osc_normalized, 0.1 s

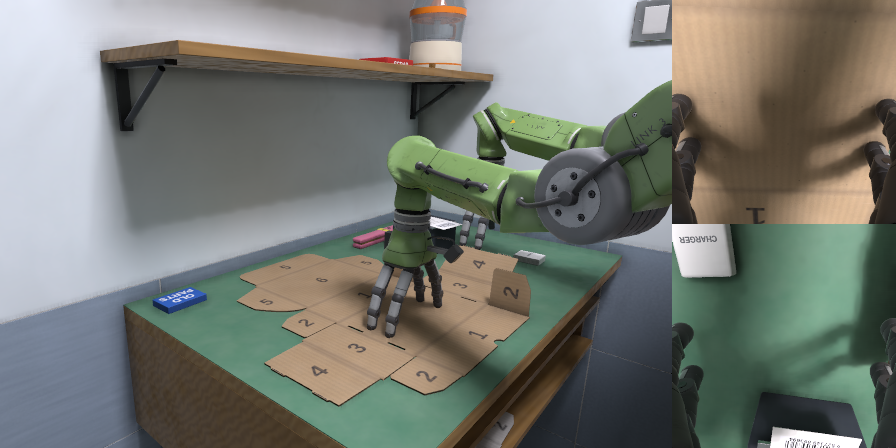R 575 -354 66, 0 -7 -100, -1 100 -7, 126, tips 18 -74 147, 18 78 146, -18 77 146, -18 -74 147. L 537 32 14, 0 0 -100, -1 100 0, 126, tips 18 74 147, 18 -74 146, -18 -74 146, -18 74 147. Base. Camera 135 671 366, 64 -72 -26, -75 -67 1

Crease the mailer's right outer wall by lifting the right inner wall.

[0.000, -0.025, -0.081, 0.000, 0.000, 0.000, -1.00, 0.000, 0.000, 0.000, 0.000, 0.000, 0.000, 0.000, -0.009, 0.001, 0.000, 0.000, 0.000, 0.000, 0.000, 0.000, 0.000, 0.000, 0.000, -0.87, 0.000, 0.000, 0.000, 0.000, 0.000, 0.000, 0.000, 0.000, 0.000, 0.000, 0.000, 0.000, 0.000, 0.000, 0.000]
